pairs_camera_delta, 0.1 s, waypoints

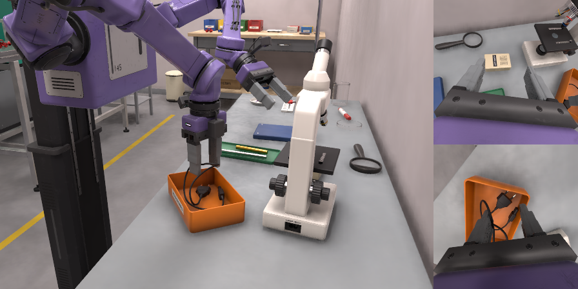R -27 47 838, 0 94 35, 69 -25 68, 52. L 163 -119 973, 61 74 -30, -67 27 -70, 75. Base. Camera 1226, 0 -93 -36

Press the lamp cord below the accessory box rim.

R: position x=+0 y=-47 z=-32 rotation rx=+0.3 ry=-0.5 rz=-0.1 grip=+17 | L: position x=-1 y=+0 z=+0 rotation rx=-0.2 ry=+0.1 rz=-0.9 | base forward=+0 left=+0 turn_left=+0.1
